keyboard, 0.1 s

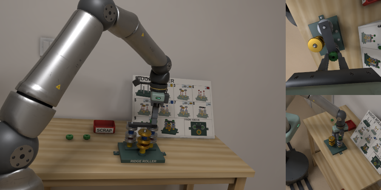R 84 336 928, 0 100 0, 1 0 100, 27. Base. Camera 1319, 3 25 97, 99 -12 0

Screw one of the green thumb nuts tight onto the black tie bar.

> e12 x8
